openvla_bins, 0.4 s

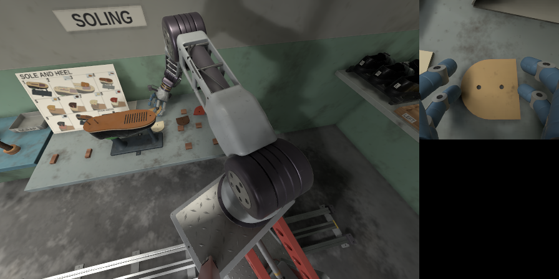R -343 -190 869, -59 67 45, -46 -74 50, 73, tips 18 -45 147, 18 45 147, -18 44 147, -18 -45 147. Base. Camera 644, 0 -56 -83

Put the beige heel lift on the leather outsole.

128 128 128 128 128 128 121 128 131 128 128 124 128 128 124 128 128 132 128 128 128 128
